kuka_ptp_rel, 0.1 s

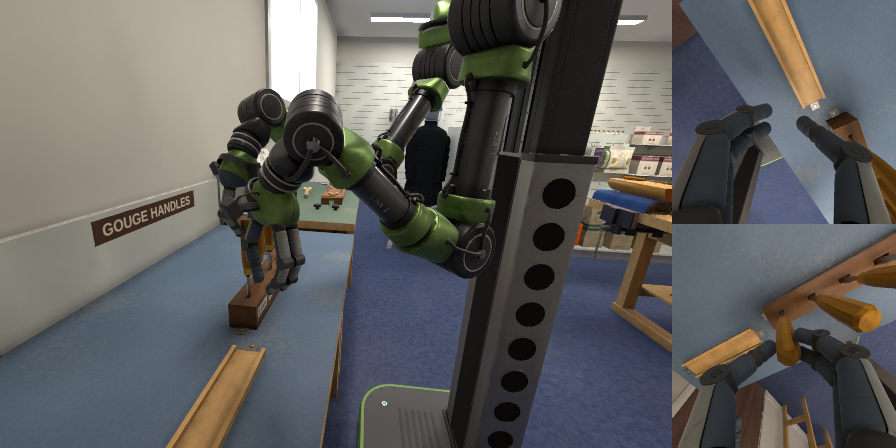R joints -42 32 88 16 -86 159, 510 204 993, -3 -4 -100, -38 -92 5, 18, tips 0 -16 144, 12 19 147, -12 19 146. L joints 33 -2 132 36 -104 128, 411 369 968, 5 7 -100, 83 -56 0, 27, tips 0 23 146, 12 -21 147, -12 -21 147. Torso joints 634. Base. Camera 272 802 1185, 8 -96 -28, -99 -10 4

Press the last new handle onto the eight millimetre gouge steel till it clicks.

R: PTP_REL {A1 0.00, A2 1.05, A3 0.52, A4 -0.01, A5 -1.35, A6 0.38}
R: GRIP(32.8)
R: SET_thumb({thumb_x 0.0, thumb_y -8.4, thumb_z 0.6})
R: SET_index({index_x 0.0, index_y 7.3, index_z 0.1})
R: SET_middle({middle_x 0.0, middle_y 7.3, middle_z 0.1})
L: GRIP(27.1)
